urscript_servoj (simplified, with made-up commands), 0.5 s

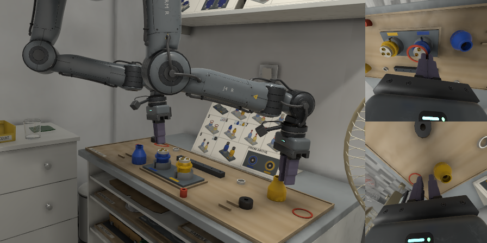R joints -1 -2 25 86 10 -84 -6, 376 -409 92, -1 0 -100, 48 88 0, 16. L joints -18 1 -32 102 10 -79 7, 274 20 114, 3 -17 -99, 24 96 -15, 5. Torso joints 705. Base. Camera -390 -792 398, 67 71 -20, 73 -68 6
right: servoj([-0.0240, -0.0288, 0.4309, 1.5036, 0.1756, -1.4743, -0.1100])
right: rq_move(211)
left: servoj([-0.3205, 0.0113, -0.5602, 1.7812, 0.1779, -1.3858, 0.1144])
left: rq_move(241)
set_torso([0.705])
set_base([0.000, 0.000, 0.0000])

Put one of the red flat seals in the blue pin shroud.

right: servoj([0.0631, 0.0068, 0.5186, 1.3690, 0.1581, -1.4238, -0.1210])
left: servoj([-0.3201, 0.0107, -0.5595, 1.7806, 0.1775, -1.3869, 0.1141])
left: rq_move(255)
